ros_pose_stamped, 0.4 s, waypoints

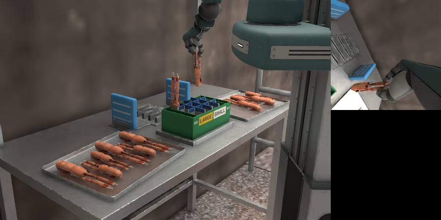R 202 -554 275, -31 -41 -86, 74 -67 5, 12, tips 16 28 124, 15 66 126, 7 45 65. Base. Camera 320 925 522, 1 -95 -32, -100 -1 0
pose: {position: {x: 0.2022, y: -0.5538, z: 0.2754}, orientation: {x: 0.883, y: 0.386, z: -0.230, w: 0.131}}
gripper: {position: 0.0122}
thumb: {thumb_x: 0.0161, thumb_y: 0.0282, thumb_z: 0.1244}
index: {index_x: 0.0149, index_y: 0.0660, index_z: 0.1256}
middle: {middle_x: 0.0066, middle_y: 0.0448, middle_z: 0.0649}
base: {forward: 0.0000, left: 0.0000, turn_left: 0.000}

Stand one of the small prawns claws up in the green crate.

pose: {position: {x: 0.2366, y: -0.4102, z: 0.2679}, orientation: {x: 0.747, y: 0.527, z: -0.330, w: 0.236}}
gripper: {position: 0.0000}
thumb: {thumb_x: 0.0161, thumb_y: 0.0322, thumb_z: 0.1235}
index: {index_x: 0.0159, index_y: 0.0615, index_z: 0.1246}
middle: {middle_x: 0.0066, middle_y: 0.0444, middle_z: 0.0653}
base: {forward: 0.0003, left: 0.0000, turn_left: 0.000}
